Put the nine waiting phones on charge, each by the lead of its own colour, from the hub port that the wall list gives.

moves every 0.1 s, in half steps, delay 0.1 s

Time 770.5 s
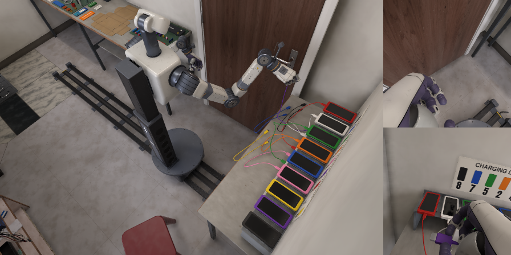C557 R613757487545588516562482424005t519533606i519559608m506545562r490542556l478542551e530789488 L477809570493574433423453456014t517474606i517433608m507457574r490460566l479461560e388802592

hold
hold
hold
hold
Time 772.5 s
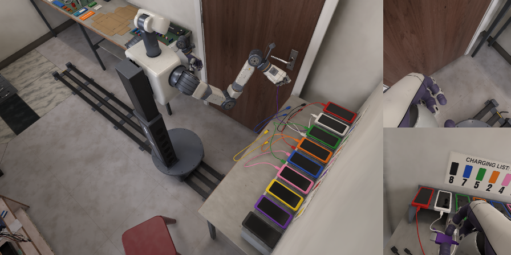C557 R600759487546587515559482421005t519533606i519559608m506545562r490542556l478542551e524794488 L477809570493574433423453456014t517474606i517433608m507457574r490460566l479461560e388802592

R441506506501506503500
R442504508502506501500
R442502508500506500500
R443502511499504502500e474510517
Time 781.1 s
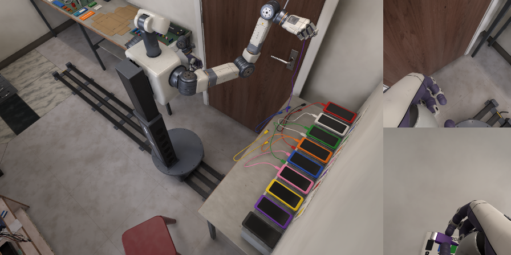C557 R616686485563575480541446426005t518533606i519559609m506545562r490542556l478542551e548743505 L477809570493574433423453456014t517474606i517433608m507457574r490460566l479461560e388802592

R476446493498500499500
R486470497
R496490500
hold
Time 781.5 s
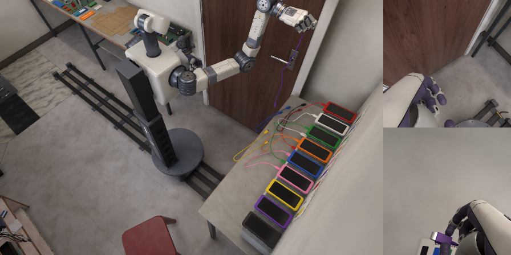C557 R611677484564574479540445427005t518533606i519559609m506545562r490542556l478542551e549734506 L477809570493574433423453456014t517474606i517433608m507457574r490460566l479461560e388802592

hold
hold
hold
hold
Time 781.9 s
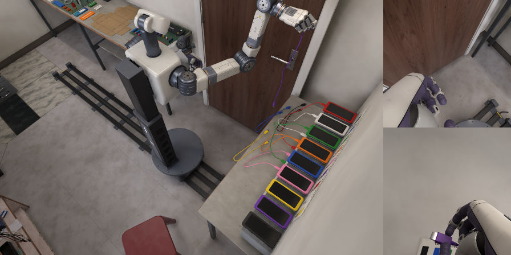C557 R612677484564574479540445427005t518533606i519559609m506545562r490542556l478542551e549734506 L477809570493574433423453456014t517474606i517433608m507457574r490460566l479461560e388802592

hold
hold
hold
hold
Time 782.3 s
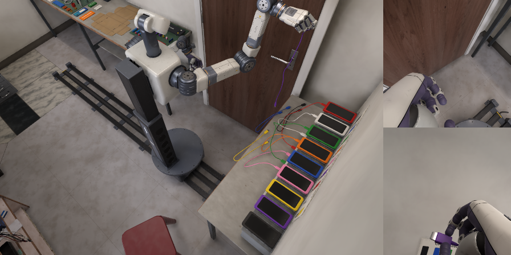C557 R612677484564574479540445427005t518533606i519559609m506545562r490542556l478542551e549734506 L477809570493574433423453456014t517474606i517433608m507457574r490460566l479461560e388802592

hold
hold
hold
hold
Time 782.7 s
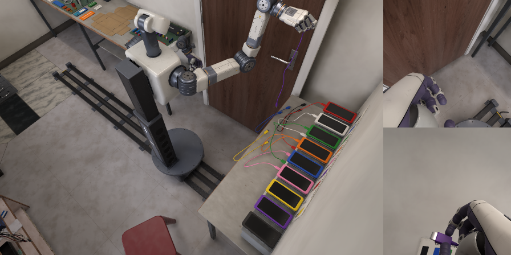C557 R612677484564574479540445427005t518533606i519559609m506545562r490542556l478542551e549734506 L477809570493574433423453456014t517474606i517433608m507457574r490460566l479461560e388802592

hold
hold
hold
hold
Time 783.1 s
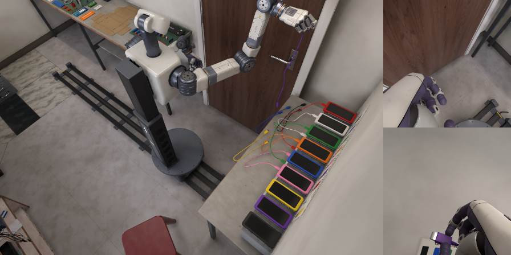C557 R612677484564574479540445427005t518533606i519559609m506545562r490542556l478542551e549734506 L477809570493574433423453456014t517474606i517433608m507457574r490460566l479461560e388802592

hold
hold
hold
hold
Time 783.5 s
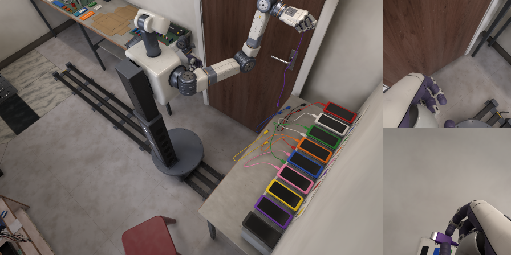C557 R612677484564574479540445427005t518533606i519559609m506545562r490542556l478542551e549734506 L477809570493574433423453456014t517474606i517433608m507457574r490460566l479461560e388802592

hold
hold
hold
Rt500507497i501491494r500501499
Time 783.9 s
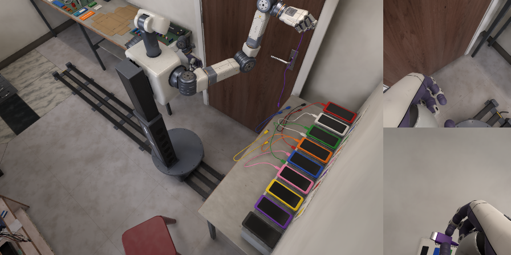C557 R612677484564574479540445427005t518533606i519559609m506545562r490542556l478542551e549734506 L477809570493574433423453456014t517474606i517433608m507457574r490460566l479461560e388802592

hold
hold
hold
hold
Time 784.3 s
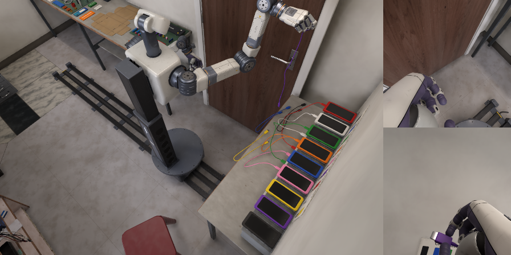C557 R612677484564574479540445427005t518533607i518559608m506545562r490543556l478542551e549734506 L477809570493574433423453456014t517474606i517433608m507457574r490460566l479461560e388802592

hold
hold
hold
hold
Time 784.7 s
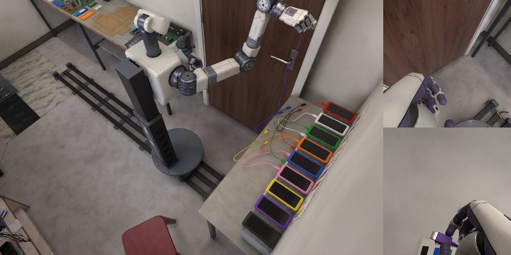C557 R612677484564574479540445427005t518532607i518559608m506545562r490543556l478542551e549734506 L477809570493574433423453456014t517474606i517433608m507457574r490460566l479461560e388802592

hold
R500498500 L500504500
Re504498493 L500512500e500510500
Re503498495 L500520500e500520500
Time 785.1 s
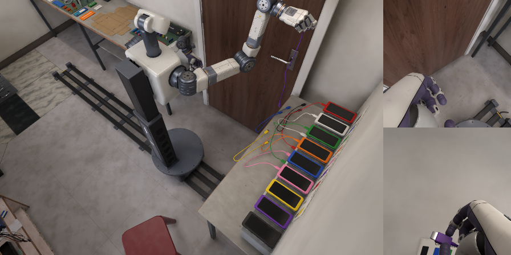C557 R612677484564574480540445427005t518532607i518559608m506545562r490543556l478542551e549734506 L477810570493574433423453456014t517474606i517433608m507457574r490460566l479461560e388802592

Re501500498 L500526500e502528501
Re499498502 L500530500e502532501
Re499498502 L500536500e500538500
Re497498501 L500540500e500540500
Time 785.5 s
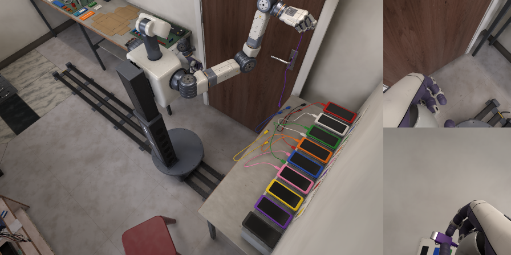C557 R612677484564574479540445427005t518532607i518559608m506545562r490543556l478542551e549734505 L477816570493574433423453456014t517474606i517433608m507457574r490460566l479461560e388807592

Re497498501 L500540500e500540500
Re496498500 L500540500e500540500
Re496498500 L500538500e502540501
R500500500e496500500 L500534500e502536501
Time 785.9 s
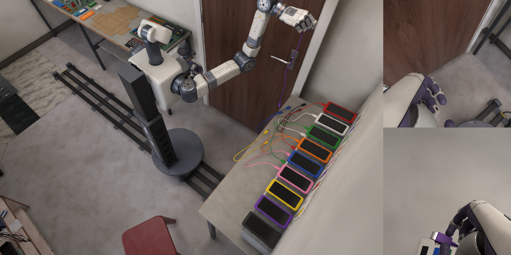C557 R612677484564574479540445427005t518532607i518559608m506545562r490543556l478542551e549734505 L477824570493574433423453456014t517474606i517433608m507457574r490460566l479461560e388816591

Re496500500 L500528500e500530500
Re497500498 L500522500e500522500
R500502500 L500514500e500514500
L500506500
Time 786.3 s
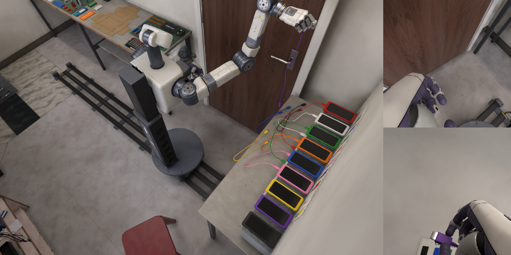C557 R612677484564574479540445427005t518532607i518559608m506545562r490543556l478542551e548734505 L477830570493574433423453456014t517474606i517433608m507457574r490460566l479461560e388822592

hold
R500500500
hold
hold
R490502485
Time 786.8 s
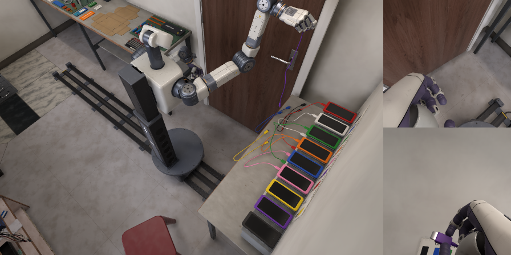C557 R612677484564574479540445427005t518532607i518559608m506545562r490543556l478542551e548734505 L477830570493574433423453456014t517474606i517433608m507457574r490460566l479461560e388823592

R480502470
R475500460
R475500460
R472496456
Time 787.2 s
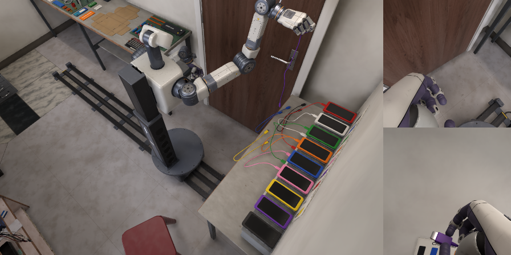C557 R609677480564574480540445427005t518532607i518559608m506545562r490543556l478542551e549735504 L477830570493574433423453456014t517474606i517433608m507457574r490460566l479461560e388823592

R471494451
R466492443499500502500
R460492438499502502500
R455492430e503490486
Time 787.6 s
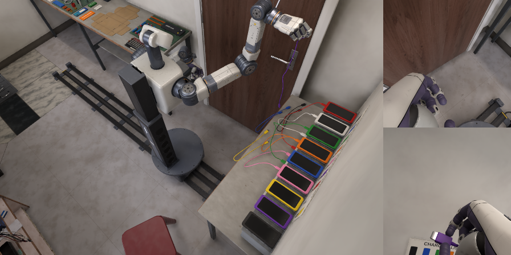C557 R602676470564574479541445427005t518532607i518559608m506545562r490543556l478542551e550735501 L477830570493574433423453456014t517474606i517433608m507457574r490460566l479461560e388823592

R452492426e500484493
R449492420499502502500e501482487
R446492414
R445492411e500472479
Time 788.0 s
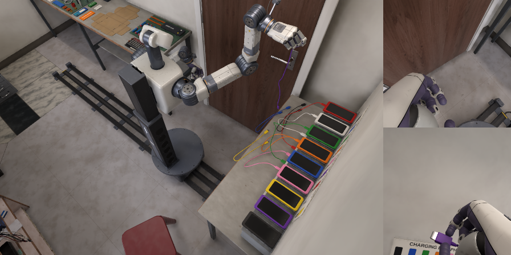C557 R593674454563575479540445427005t518532607i518559608m506545562r490543556l478542551e551732498 L477830570493574433423453456014t517474606i517433608m507457574r490460566l479461560e388823592

R443492410e495464488
R442492412497502501500t500508496i502491496e496462479
R442492412
R443494410
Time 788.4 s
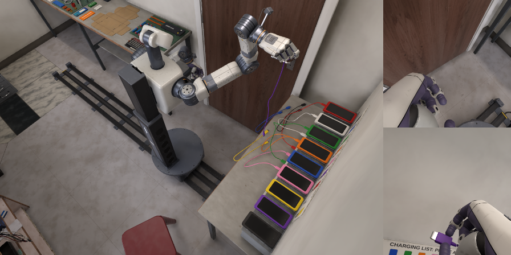C557 R581673436563575478540445427005t518533607i518559608m506545562r490543556l478542551e550725493 L477830570493574433423453456014t517474606i517433608m507457574r490460566l479461560e388823592

R445494411
R445492411499502502500
R444492413
R444492413
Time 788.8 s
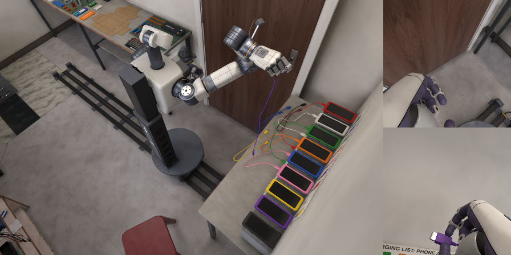C557 R569671416562575477540444427005t518533607i519559609m506545562r490543556l478542551e550716484 L477830570493574433423453456014t517474606i517433608m507457574r490460566l479461560e388823592

R445492411498502499500
R445492411
R444492413
R444492413499502502500
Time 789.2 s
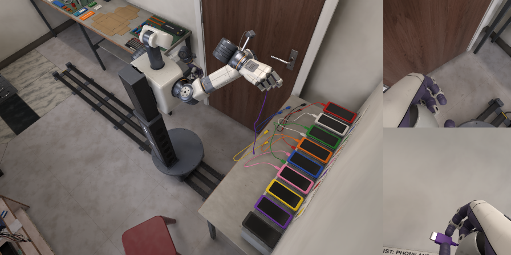C557 R558670398562575476539444427005t518533607i519559609m506545562r490543556l478542551e547707472 L477830570493574433423453456014t517474606i517433608m507457574r490460566l479461560e388823592

R442492412
R443492410
R444492413498502499500e464464433
R446492414e462468434
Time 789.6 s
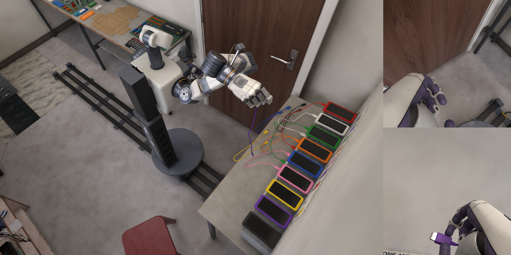C557 R546668379561575475539444427005t518533607i519559609m506545562r490543556l478542551e540697459 L477830570493574433423453456014t517474606i517433608m507457574r490460566l479461560e388823592

R448494417
R451494421498502499500
R453496429
R458506437499502502500
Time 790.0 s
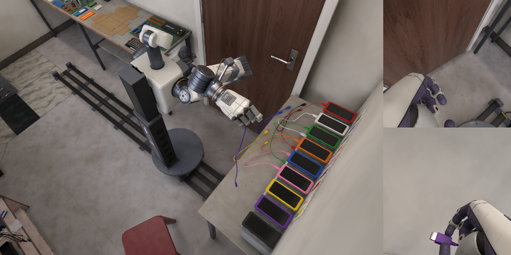C557 R535667362561575474539444427005t518533607i519559609m506545562r490543556l478542551e531691446 L477830570493574433423453456014t517474606i517433608m507457574r490460566l479461560e388823592

R464520442
R472548449
R477572457502502501500
R482590467
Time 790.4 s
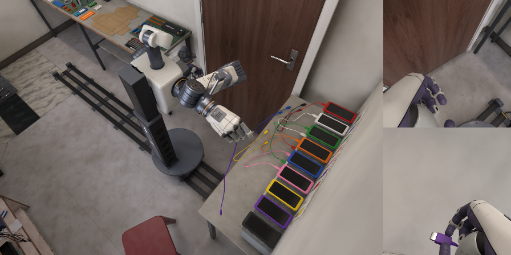C557 R527671349560576474539444427005t518533607i519559609m506545562r490543556l478542551e525689437 L477830570493574433423453456014t517474606i517433608m507457574r490460566l479461560e388823592

R488600477503502502500
R495604488505500503500
R502604497505500503500
R509602508507500504500
